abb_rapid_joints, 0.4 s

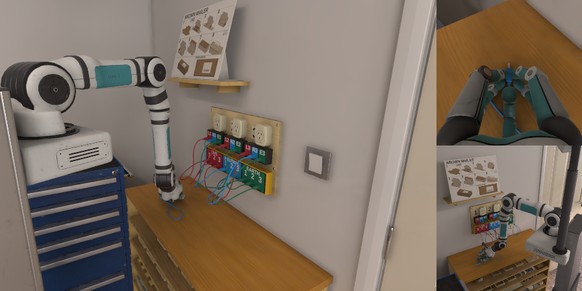R joints -3 77 99 -31 -47 146, 636 126 23, 64 41 -65, -12 -78 -61, 21, tips 0 -18 147, 17 -5 147, 9 14 146, 12 -17 93, -16 -5 147. Torso joints 942. Camera -250 -697 593, 81 53 -26, 55 -84 2
MoveAbsJ [-3.0,77.3,99.5,-31.3,-46.9,146.1], vmax, fine, tool0;
g_MoveTo 21.0;
Set_thumb [0.0,-18.1,146.7];
Set_index [17.4,-5.4,146.8];
Set_middle [9.5,13.5,146.4];
Set_ring [12.4,-16.8,93.4];
Set_little [-15.7,-5.1,146.9];
Set_torso [942.0];

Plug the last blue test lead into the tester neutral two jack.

MoveAbsJ [-3.1,79.1,97.9,-31.1,-47.1,145.9], vmax, fine, tool0;
Set_thumb [0.0,-18.0,146.7];
Set_index [17.4,-5.3,146.7];
Set_middle [8.5,13.8,147.9];
Set_ring [12.5,-16.8,93.4];
Set_little [-17.0,-3.6,147.4];
